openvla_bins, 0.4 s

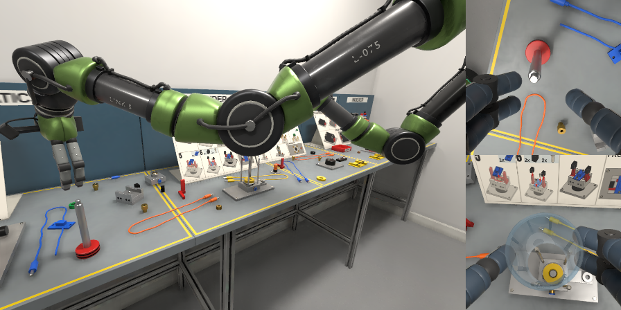R 69 -89 787, -50 54 68, 73 -17 67, 48, tips 0 -32 145, 12 33 146, -12 34 146. L -362 51 459, -3 96 28, -75 -21 62, 37, tips 0 28 145, 12 -26 147, -12 -26 147. Base. Camera 388, 3 -96 -29

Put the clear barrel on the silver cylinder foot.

133 128 129 126 125 125 68 128 128 128 128 128 128 128 128 128 128 128 128 128 128 128 77 128 128 128 128 128 128 128 128 128 128 128 128
